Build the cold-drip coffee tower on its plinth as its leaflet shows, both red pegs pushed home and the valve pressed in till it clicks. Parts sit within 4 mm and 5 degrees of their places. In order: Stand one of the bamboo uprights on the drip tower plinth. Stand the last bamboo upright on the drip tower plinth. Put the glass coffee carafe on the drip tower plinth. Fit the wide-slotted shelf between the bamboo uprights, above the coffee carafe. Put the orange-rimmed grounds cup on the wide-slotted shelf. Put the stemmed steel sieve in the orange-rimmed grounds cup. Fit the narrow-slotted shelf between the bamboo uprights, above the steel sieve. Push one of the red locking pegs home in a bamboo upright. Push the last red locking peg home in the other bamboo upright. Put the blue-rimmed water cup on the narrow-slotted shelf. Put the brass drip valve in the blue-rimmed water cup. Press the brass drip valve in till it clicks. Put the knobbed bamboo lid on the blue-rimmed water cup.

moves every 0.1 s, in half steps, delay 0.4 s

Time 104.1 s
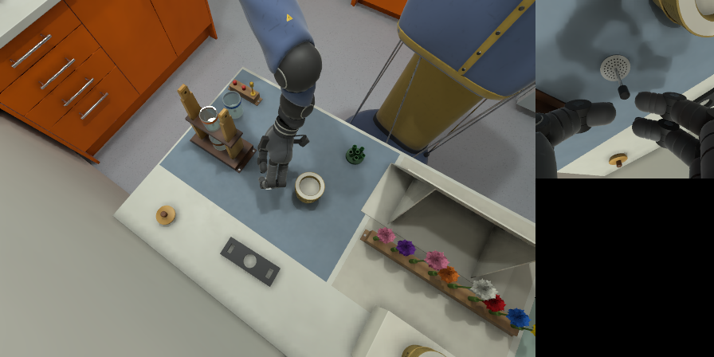C570 R489680317468588466527474407018t500479659i515519660m485519660e464545421

Rt500506500i500496500m500496500
Ri500495500m500495500
Rt500506500
Rt500504500i500495500m500495500
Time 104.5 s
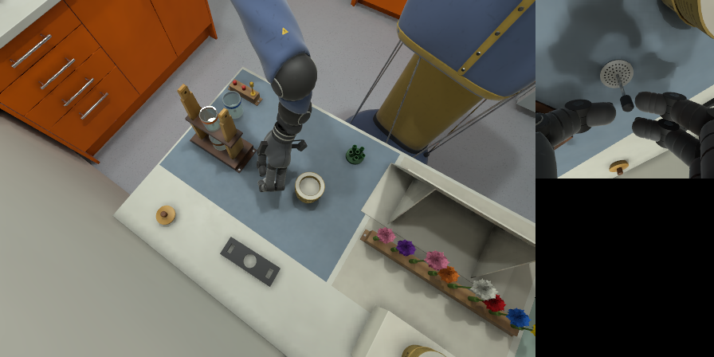C570 R489682317468588466527474407018t500479659i515519660m485519660e464547421

Rt500503500i500495500m500495500
Rt500503500i500499500m500495500
R503498499t500498499i500501500m500495500
Rt500500499i500499499m500500499
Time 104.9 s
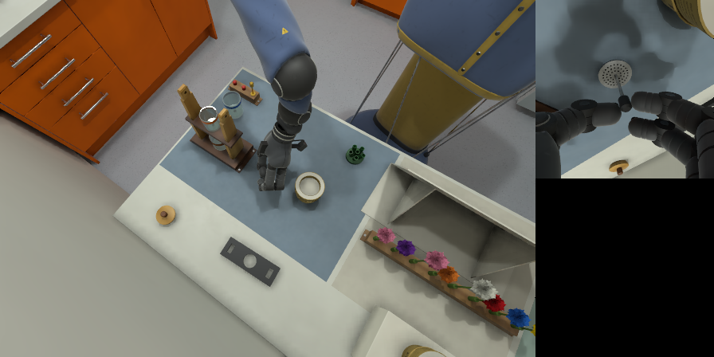C570 R489683317468588466527474407006t500486659i515515660m485514660e464547421

Rt500502498i500496498m500500499
Rt500504498m500500499
R503496499e501496498
R503488499
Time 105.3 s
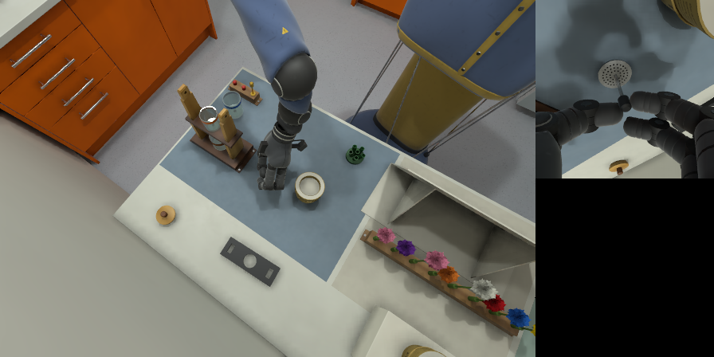C570 R489683317468588466527474407004t500486659i515514660m485509660e464547421

R503480499i500496499
R503474502m500499500
R502472501
R503470499
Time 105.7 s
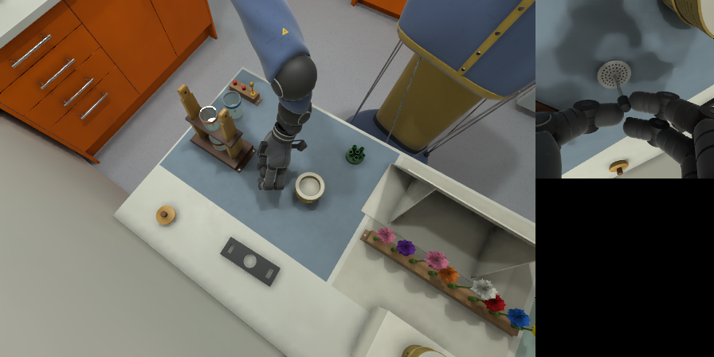C570 R489682317468588466527474407001t500487658i515513660m485509659e464545421

R503474499
R503482499
hold
hold
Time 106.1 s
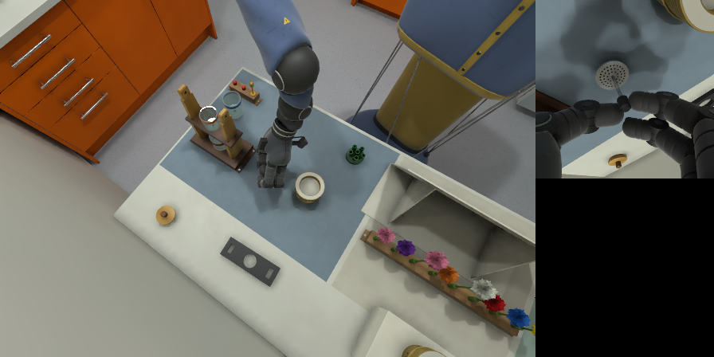C570 R489677317468588466527474407001t500487658i515513660m485508659e464543422

hold
R504478500
R503456502e506472510
R502426501499502502500e511450518
R501406503499504502500e513446521
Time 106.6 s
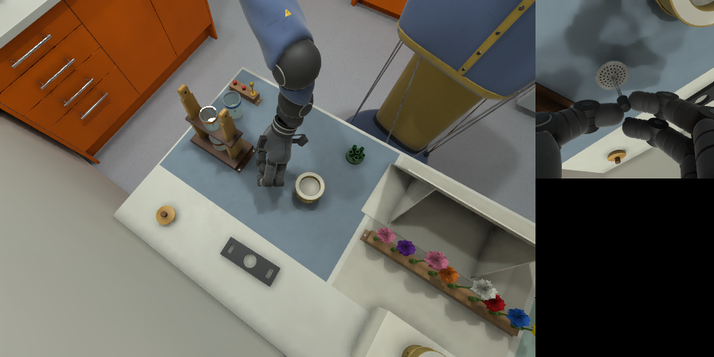C570 R489675317468588466527474407001t500487658i515513660m485508659e464541423

R498392503e515440531
R496386507502504501500e516434537
R492384509500506500500e519436540
R489386512500508500500e517440547
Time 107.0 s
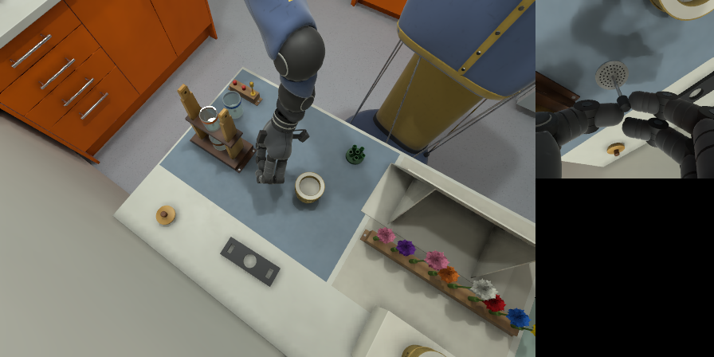C570 R489665317467588465527474407001t500487658i515513660m485508659e466532426

R484386516499508502500e519442552
R479388520499510502500e517450555
R471390527497512501500e516458566
R465396533496512500500e512466576
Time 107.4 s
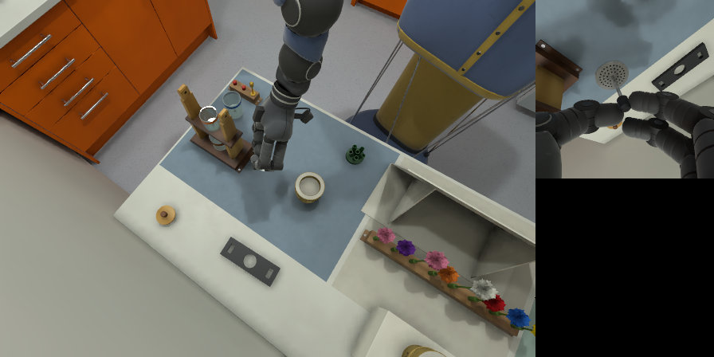C570 R487641319466588466524473407001t500487658i515513660m485508659e471518434

R453406542495514497500e509478586
R444418551495516497500e505492590
R432442560493520496500e500510594
R423466567494522494500e496524589
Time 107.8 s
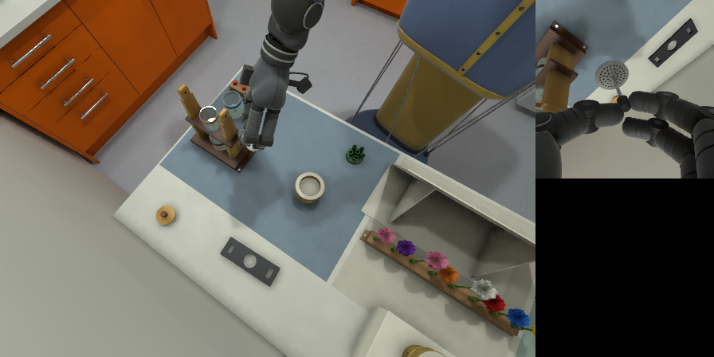C570 R481619324463587467517471406001t500487658i515513660m485508659e475508448

R421500568498524495500t500502500i500496498e490534575
R427530564500524496500t500501500i500497498m500501500e487540552
R438562552503524499500e484542525
R451580541504522500500t500502499i500496498m500500499e482540504
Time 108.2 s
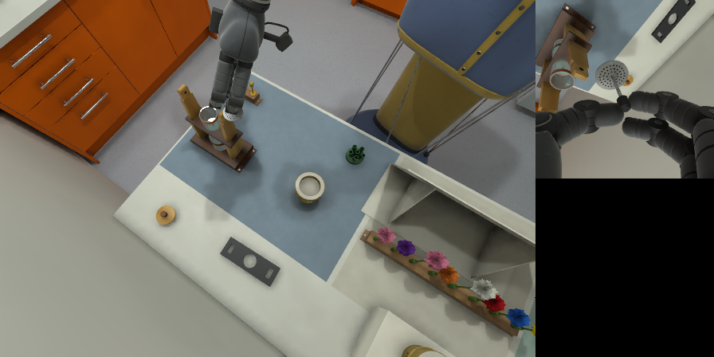C570 R468604335461586467504466406001t500487658i515513660m485508659e475508467

R469590526506518501500m500499500e479540484
R484586516506514501500t500503499e479538477
R496566507503508502500m500499500e484530480
R501544503502504501500e489522487
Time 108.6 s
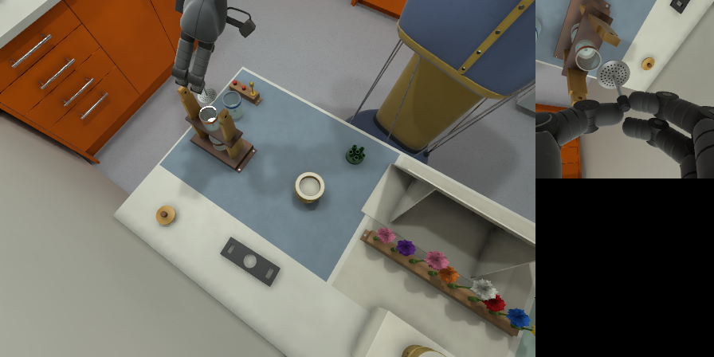C570 R453613349459588474487466407001t500487659i515513660m485509659e473516474

R503520502t500503498i500495498
Rt500502499i500496498
R503496499499502502500t500501500i500497499m500501501
hold
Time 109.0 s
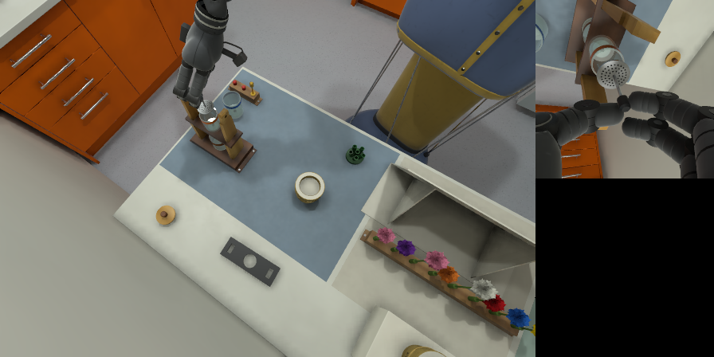C570 R450630352457588480480469407000t500487659i515513660m485508659e470521469

R504496497500500500500
Rt500502499
hold
R503500499503500502500
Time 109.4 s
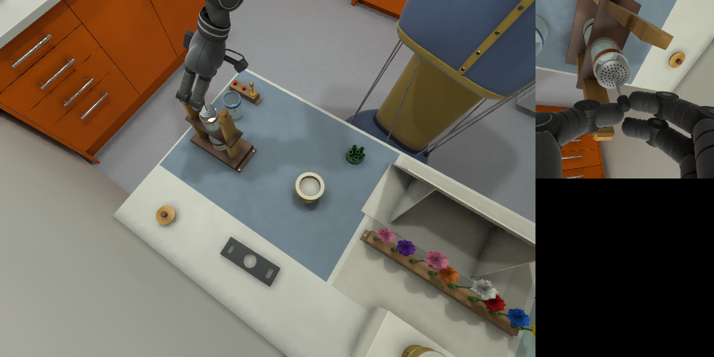C570 R450631352457588481479469407001t500487659i515513660m485508659e469521469

R503502499505500503500
R501508498506500501500
R503514499506500501500
R503516499
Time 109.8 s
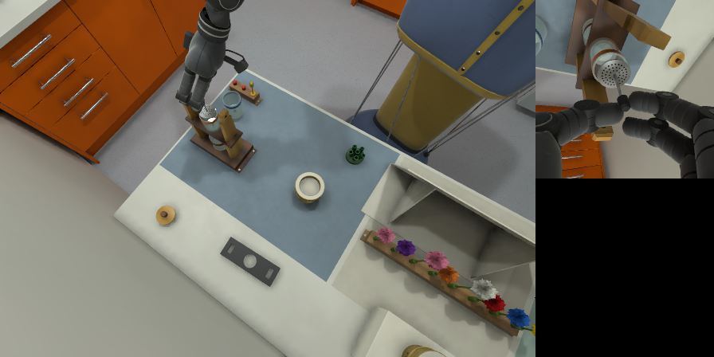C570 R450631352457588481479469407001t500487659i515513660m485509660e469521468

R503516499
R502520501
R504526500
R504530500e492518498
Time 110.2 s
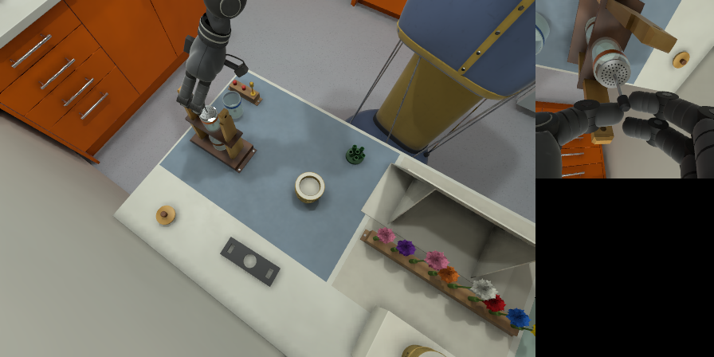C570 R450634352456588485479473406001t500487659i515513660m485509660e469521464

R503532499e492518498
R503526499e492518498
R504518500e494516499
hold
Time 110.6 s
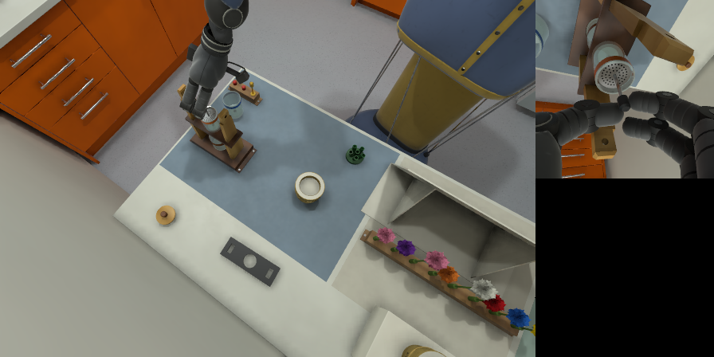C570 R449639352456588485479473406001t500487659i515513660m485509660e468524462

hold
R503496499
hold
Rt500501499i500498499
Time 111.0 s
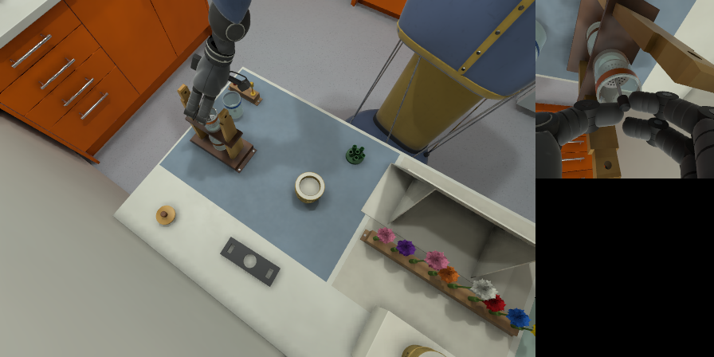C570 R450645352456588485479473406001t500487659i515513660m485509660e467526461

Ri500499500
Rt500499500i500501500m500501500
Rt500498500i500502500m500503500
Rt500496500i500504500m500504500
Rt500496500m500504500
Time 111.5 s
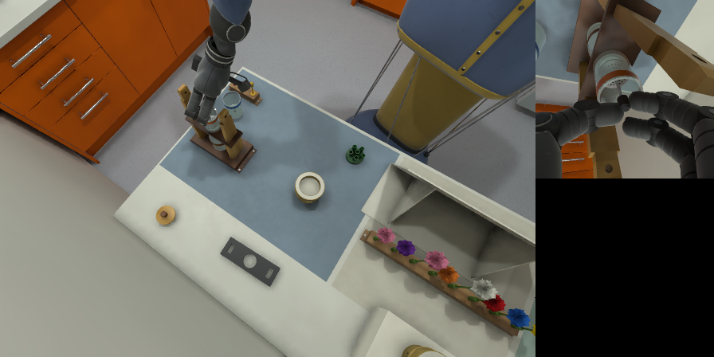C570 R449645352456588485479473406001t500487659i515513660m485509660e467526461

Ri500502500m500503500
Rt500498500
Rt500498500
hold
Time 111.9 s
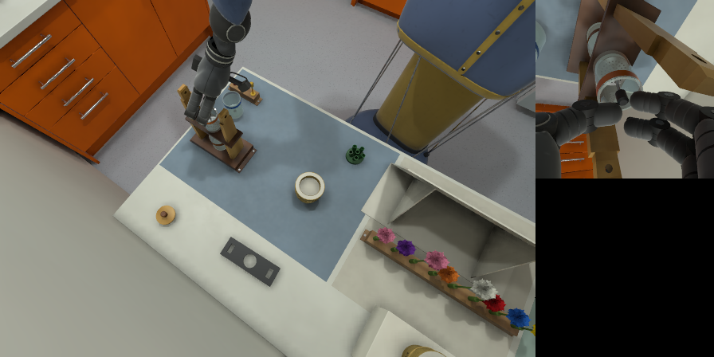C570 R450645352456588485479473406007t500484659i515516661m485511660e467526461

Rt500498501
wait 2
R502484501
R502468501
R504446500t500501500m500502500
R505428498t500498499i500503499m500506500e513470519
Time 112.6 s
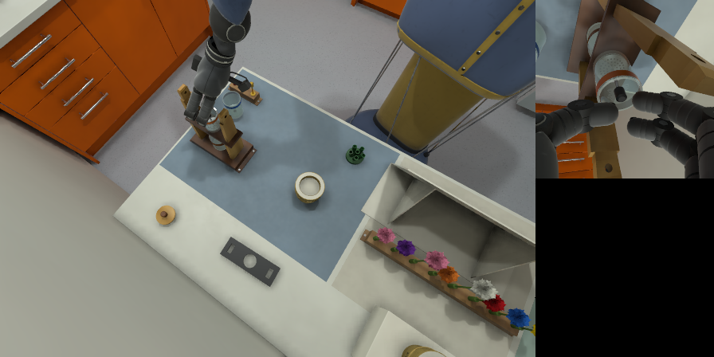C570 R450645352456588485479473406011t500482659i515517661m485514660e467526461

R504410500t500489500i500511499m500514500e517462523
R506400494497500498500t500482502i500520503m500521504e519464527
R512406470488498493500t500481509i500524514m500524514e514478528
R521420443481496489500t500484512i500517513e507490520
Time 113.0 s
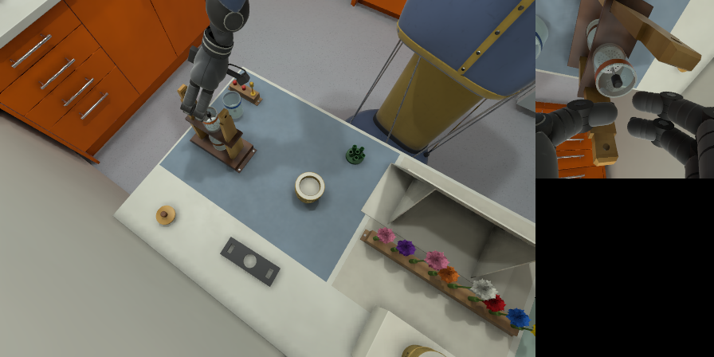C570 R450635352456588484479473406013t500481659i515517661m485515660e469522464

R529442420478498490500t500490510e499500493
R532462406477498492500i500502502e496504475
R537478397480500495500t500498502
R539488398480502498500t500497501
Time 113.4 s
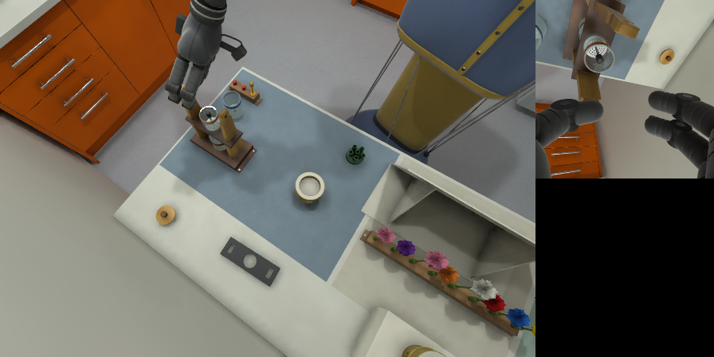C570 R452617346460589477479467408058t500460667i515541671m485541671e472515469

R540496396482502499500t500500499e493510432
R540504396485504498500e497506420
R538510395489504499500t500501499e502504407
R537518397495506497500e505506397
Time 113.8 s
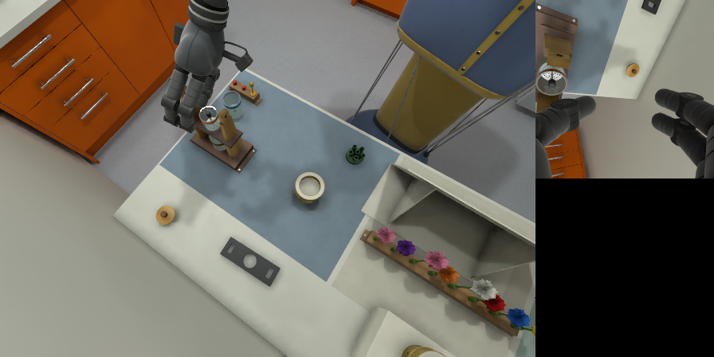C570 R458611325463586465477455414066t500455673i515543673m485543674e471515458

R537526397498508495500e508510388
R536534399502508492500e513514383
R534542402508506491500e517522381
R533548408511506488500e521528381
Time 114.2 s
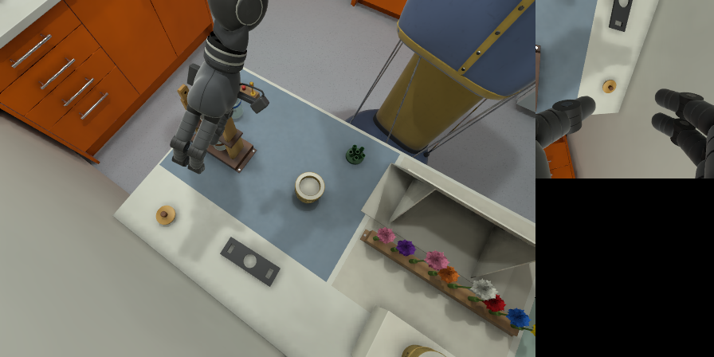C570 R465614303463584460473449418066t500455672i515543673m485543674e472514438

R530558414514508483500e525538379
R526568421518508480500e526548380
R524578429519506479500e526558384
R522584437519506479500e530564390
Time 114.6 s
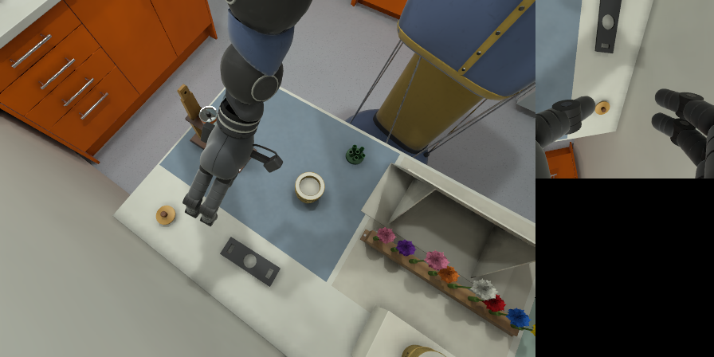C570 R471623282468589467465456417066t500455672i515543673m485543674e476517412

R518592448520504481500
R514596455517504482500
R510600466516504484500
R507602476515504486500e529580424
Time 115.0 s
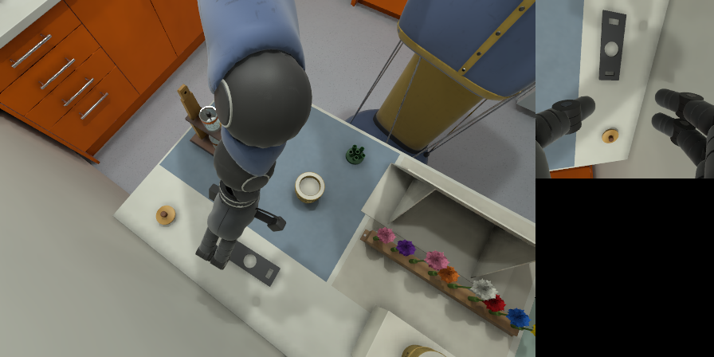C570 R476640267481596482455475414066t500455672i515543673m485543674e482527387

R507596483512502486500e526576437
R506584490508500491500e521568450
R502564497506500494500e515558465
R503542499e512538475
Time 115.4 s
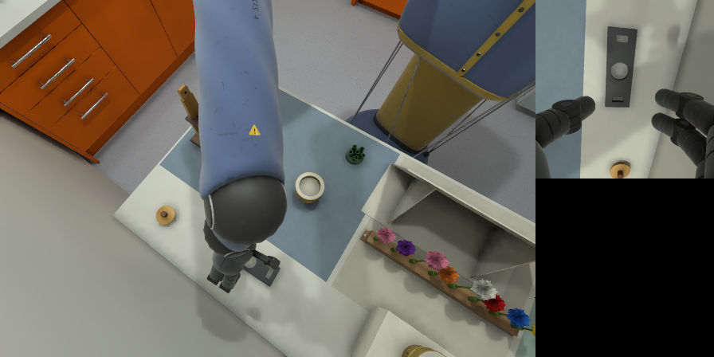C570 R478662260494600495450492414066t500455672i515543673m485543674e488543369

R503518499501502498500
hold
hold
R503498499
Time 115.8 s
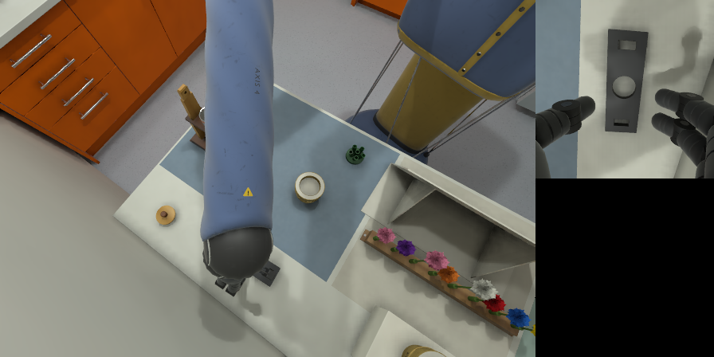C570 R478676259500600500450500414066t500455672i515543673m485543674e491554362

R503502499
R504516500
R504530500
R504542500
R503546502
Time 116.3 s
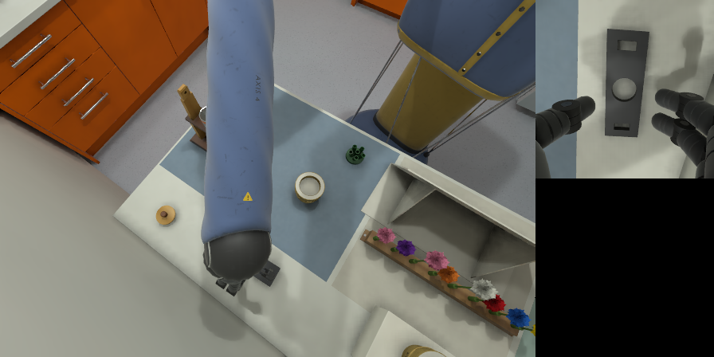C570 R478677259500600500449500414066t500455672i515543673m485543674e491555362

R503538502
R502524501t500502498i500500499m500500499
R502514501t500503500i500498500m500498500
R502506501t500502497i500497495m500497495
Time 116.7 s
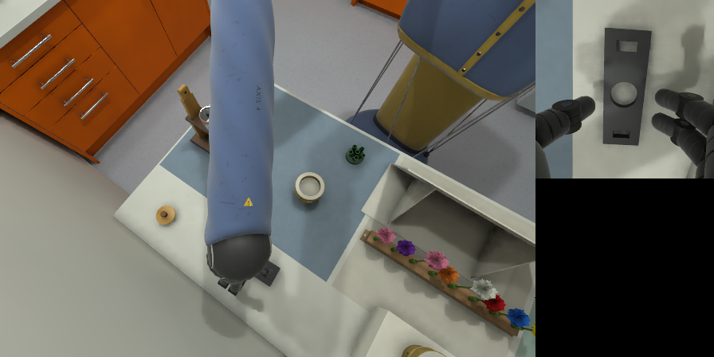C570 R479685258501600500449500414066t500455672i515543673m485543674e491560361

R503504499t500503496i500499500m500499500
R503504499t500502499i500499500m500499500
R503506499t500500498i500498495m500498495
R502506501t500502494i500496492m500496492
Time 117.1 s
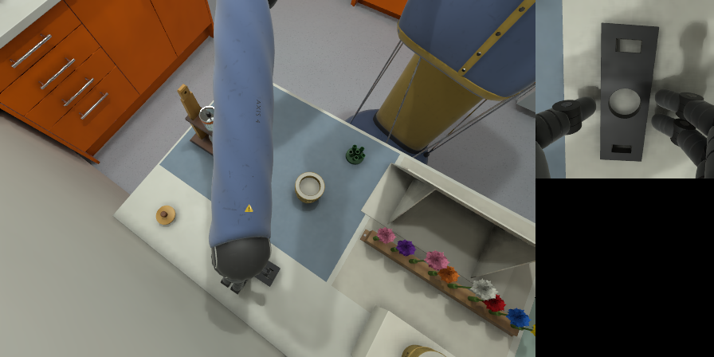C570 R479690259500600500449500414063t500457671i515542673m485542673e491563360

R502506501t500503493
R502504501t500503494i500496493m500496493
Ri500495495m500496495
Rt500498505m500500499
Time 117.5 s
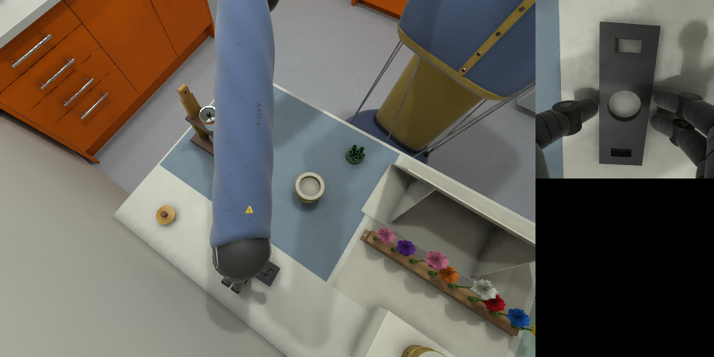C570 R479692259500600500449500414057t500459668i515539669m485539669e491564360

Ri500500501m500500501
Rt500501504m500500502
Rt500504500i500501502m500498500
Rt500505497i500497498m500496497
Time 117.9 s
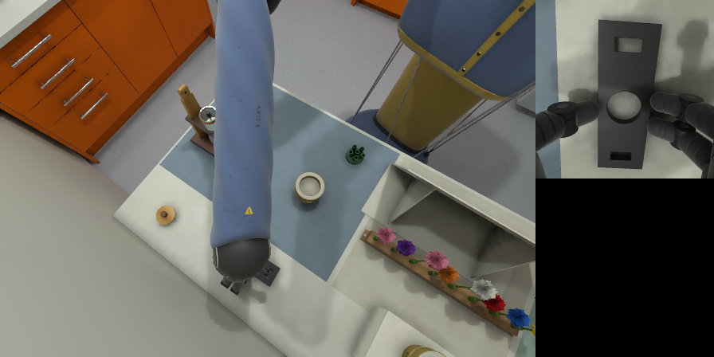C570 R479693259500600500449500414050t500462661i515534661m485535661e491565360

R503498499i500496497
hold
R502496501
R503494502
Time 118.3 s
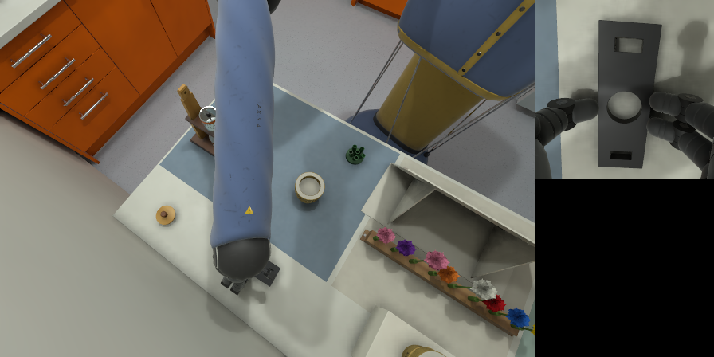C570 R479693259500600500449500414050t500461665i515534661m485534661e491565360

Rt500505497i500495498m500496499
R503494499
Rt500503498i500496499
R502496501m500498499
hold
